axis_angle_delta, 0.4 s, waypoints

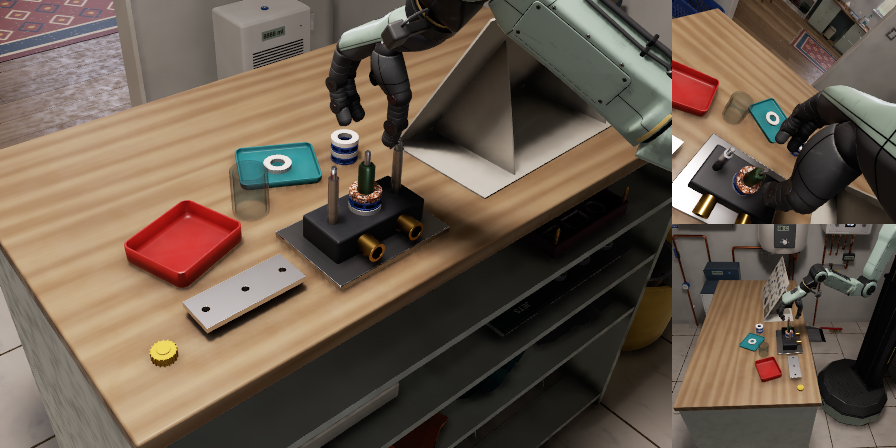R 617 28 180, -1 0 -100, 97 -26 0, 52, tips 19 21 149, 31 92 150, 8 92 150, -13 48 79. Camera 208 685 628, 45 -64 -62, -81 -58 2

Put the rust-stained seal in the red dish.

position: -0.1 0.1 -9.5; rotation: 0.73 -0.69 0.00 0.5; gripper: 5.2; thumb: 0.0 0.0 0.0; middle: 0.0 0.0 0.0; ring: 0.0 0.0 0.0
